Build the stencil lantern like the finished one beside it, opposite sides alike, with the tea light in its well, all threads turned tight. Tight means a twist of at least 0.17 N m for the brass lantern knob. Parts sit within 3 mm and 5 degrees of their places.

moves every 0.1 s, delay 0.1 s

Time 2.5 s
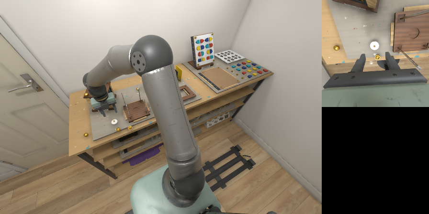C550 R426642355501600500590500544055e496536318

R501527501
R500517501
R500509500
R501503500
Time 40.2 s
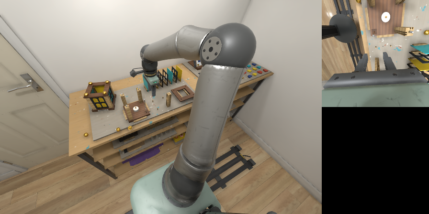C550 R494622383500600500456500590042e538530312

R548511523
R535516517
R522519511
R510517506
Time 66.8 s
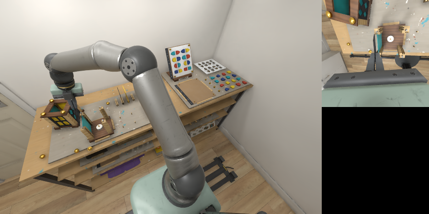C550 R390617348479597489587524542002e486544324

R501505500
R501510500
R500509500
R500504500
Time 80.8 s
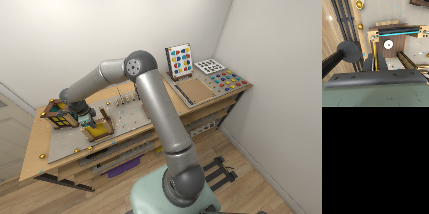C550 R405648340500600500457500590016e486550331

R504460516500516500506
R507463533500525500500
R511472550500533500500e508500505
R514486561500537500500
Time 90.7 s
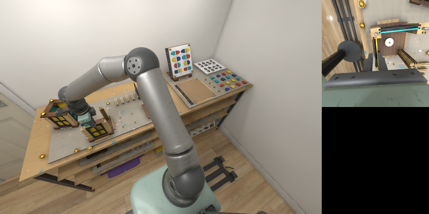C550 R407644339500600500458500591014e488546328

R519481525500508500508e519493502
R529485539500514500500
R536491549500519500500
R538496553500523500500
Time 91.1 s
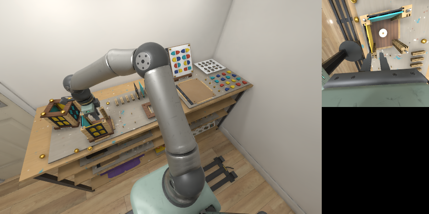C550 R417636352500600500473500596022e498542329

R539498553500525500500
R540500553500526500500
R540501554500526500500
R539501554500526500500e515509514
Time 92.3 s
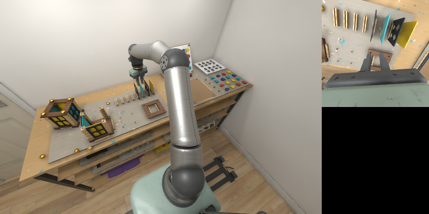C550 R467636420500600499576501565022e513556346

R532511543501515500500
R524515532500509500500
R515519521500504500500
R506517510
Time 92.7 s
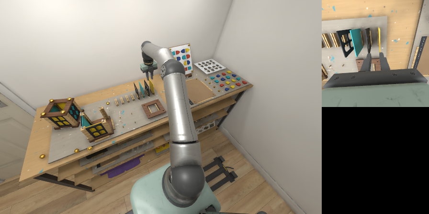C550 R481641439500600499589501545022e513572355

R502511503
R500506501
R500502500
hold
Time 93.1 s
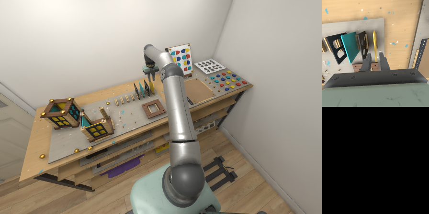C550 R482646442500600499590500544022e513576357

hold
R500509500
R500517500
R500516500
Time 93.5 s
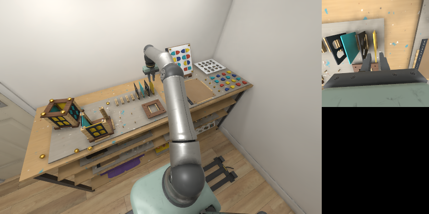C550 R482649442500600499590500544022e513577358

R500510500
R500505500
hold
hold
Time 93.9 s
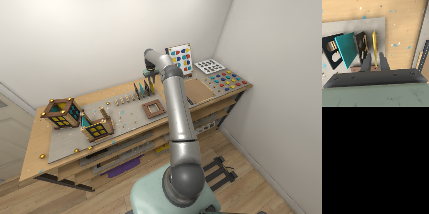C550 R482653442500600499590500544022e513578358

R500500500501500500478
hold
hold
hold
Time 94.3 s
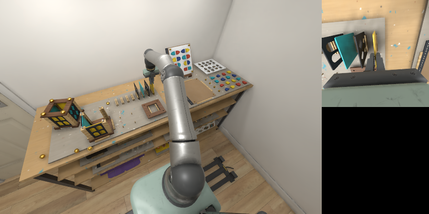C550 R482653442500600500590500544002e513577358

hold
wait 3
R499500499
hold
hold
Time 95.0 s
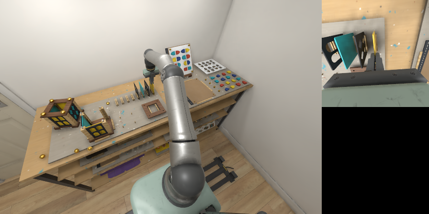C550 R482653442500600501590499544002e513577358

R499500500
hold
R499499500
R499493500
R499485500e503498499
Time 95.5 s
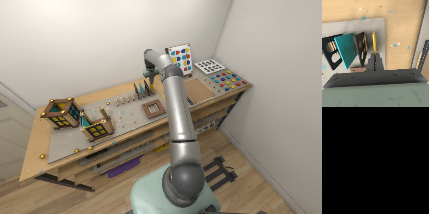C550 R482653442501600500590499544002e513577358

R499471499e502493498
R500458499
R499446499500499500500
R496441496500497499500
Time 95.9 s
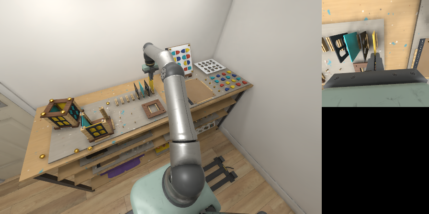C550 R482640442500600501590500544002e513574357

R488442488500491499500
R479448479501485498500
R470459470502480497500
R462470463502477497500
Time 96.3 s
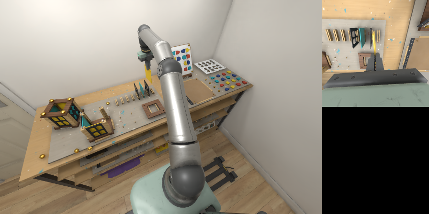C550 R475613435502600502581497559002e508561349

R459480460502476497500
R456488458503476498500e496470475
R455493457503476498500
R455495457503476498500
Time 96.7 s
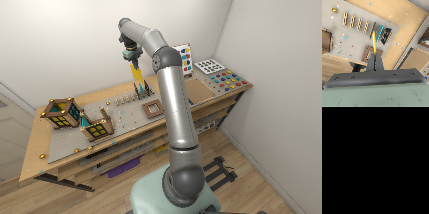C550 R459606419505600507558492581002e506550340

R454496457503476499500
R455496457503476499500
R455496457504476499500
R454497457504476500500
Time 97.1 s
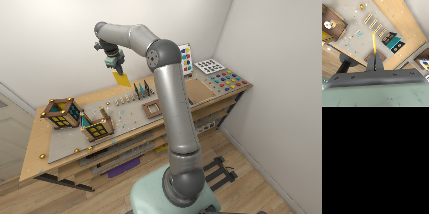C550 R437604398503599514519485597002e501541327

R454497456503476500500e491493488
R454497457503476500500e490496491
R453501457503476501500e487498491
R454506457503478502500e486500491
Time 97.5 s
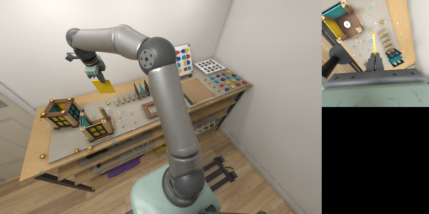C550 R416603378497598520483480596002e496539322

R460513462503482501500e485503495
R467519469502487501500
R479524480501492501500
R490525490
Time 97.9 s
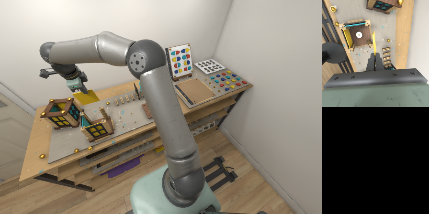C550 R400609363490597522460476588002e490540321

R496520497500499500500
R499512500
R501505500
hold
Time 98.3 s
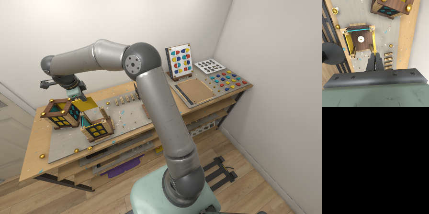C550 R398617361490597522458476588002e489541322

hold
hold
hold
R500506500
R500511500
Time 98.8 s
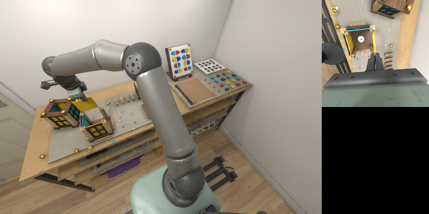C550 R398618361490597522458476588002e489541322

R500509501
R500504500
R501502498
R501503497499500500500
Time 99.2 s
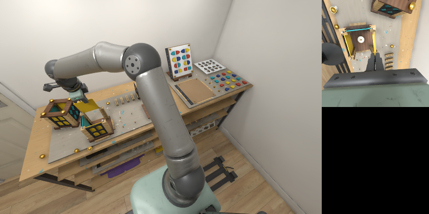C550 R398620361489597522458475588002e489542323

R501502497498500499500
R500501499496500498500
R498500504493500497500
R496500509490500495500
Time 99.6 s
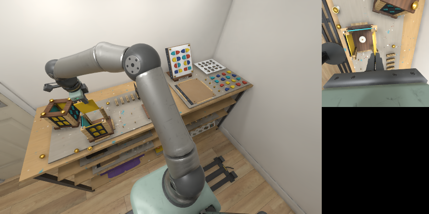C550 R398620361492598517458481589002e487544325

R494500512488500494500
R494500512489500495500
R496500508493500497500
R499500503
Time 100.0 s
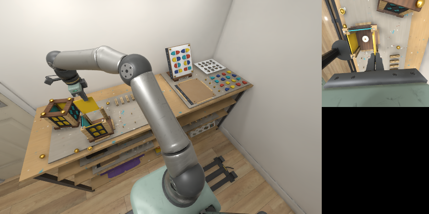C550 R396621366499600502457498590002e482552331

hold
hold
R500510501499500500500
R499521501
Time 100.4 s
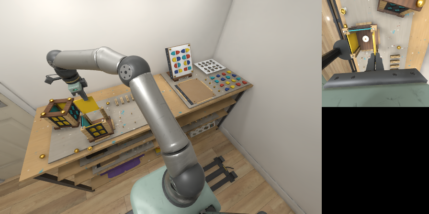C550 R396621366499600501457499590002e480554331

R499533501
R499540500
R500541500500500500500
R500537500e497514510
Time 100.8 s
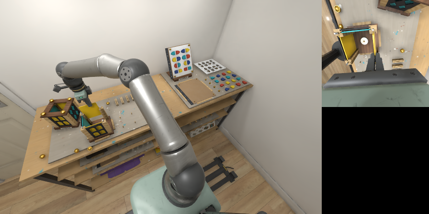C550 R396638366500600500457500590002e479559335

R500527500
R500519500
R500511500
R500507500
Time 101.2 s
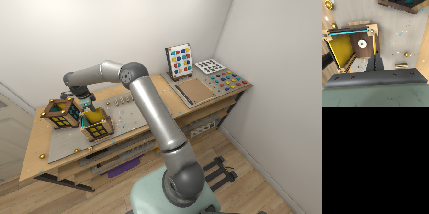C550 R396647366499600500457500590002e478562337

hold
R500501500
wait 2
R500500500500500500514
hold
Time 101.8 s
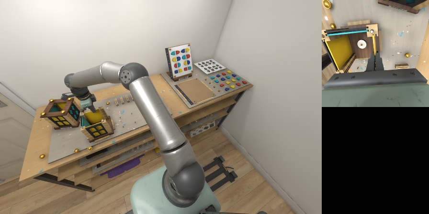C550 R396648366500600500457500590002e478563338

hold
hold
hold
hold
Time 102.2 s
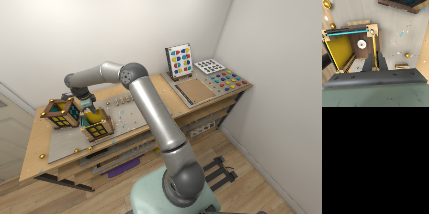C550 R396648366500600500457500590016e478563338

R500494500
R501486501500501500500
R506476506500505500500
R513471515500511500506
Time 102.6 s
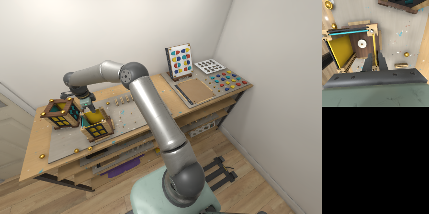C550 R396644367500600500458500591016e479561337

R524473528500520500500
R534480539499528500500
R539489545499533500500
R540496546500534500500
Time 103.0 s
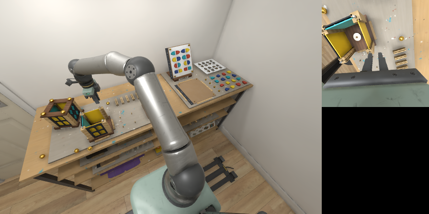C550 R406634378500600500485500599020e485557337

R540500546500534499500e517503511
R540501547500535500500e515507513
R541504547500535500500e513509512
R540504545500535499500e510512513
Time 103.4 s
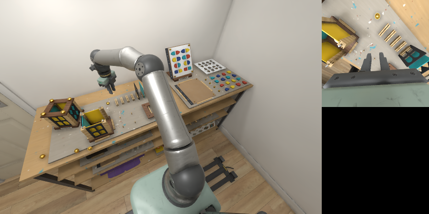C550 R426634401499600500544500590022e493559343

R540505546500534499500
R540507546500533500500
R536510541500527500500
R530513534501519500500
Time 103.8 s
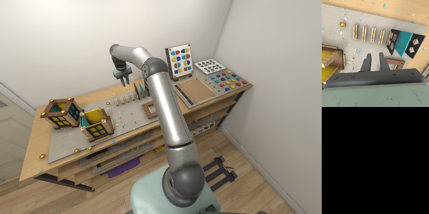C550 R444637421500600499582501557022e496567350

R520517524501511500500
R513519515500505500500
R506516507
R502511502
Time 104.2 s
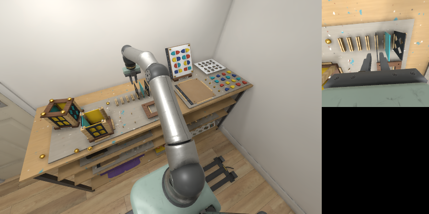C550 R452644430500600499590501544022e498574353

hold
hold
hold
R499509500
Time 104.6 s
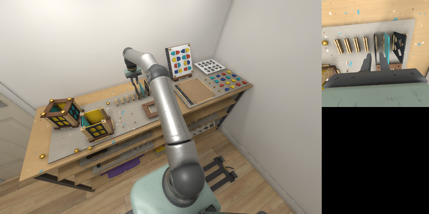C550 R452646431500600500590500544022e498574354

R499518500501501500500
R500517500
R500509500500500500500
R500505500
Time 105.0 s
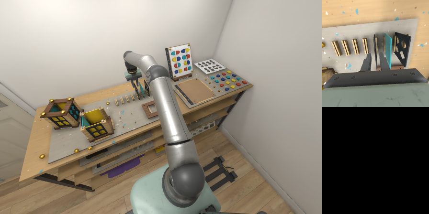C550 R452652431500600500590500543022e498576354

hold
hold
R500500500500500500478
R500500500
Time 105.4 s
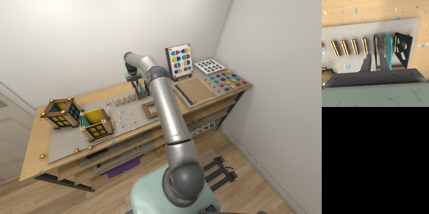C550 R452653431500600500590500544022e498576354

hold
hold
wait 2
R500493500
R500484500
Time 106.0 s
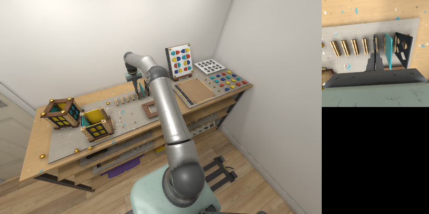C550 R452652430500600500590500544002e498576354

R500470500
R499460499500499500500
R494460492500496499500
R486465483501491498500
